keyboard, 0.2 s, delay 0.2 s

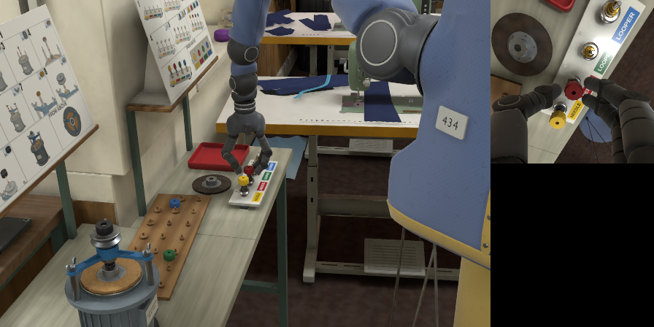R -26 856 1728, 1 100 1, 99 -1 16, 33, tips 0 -28 176, 15 27 178, -15 27 178. Base. Camera 936, -2 44 90, 100 4 0

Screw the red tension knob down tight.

> s1 q22 x1
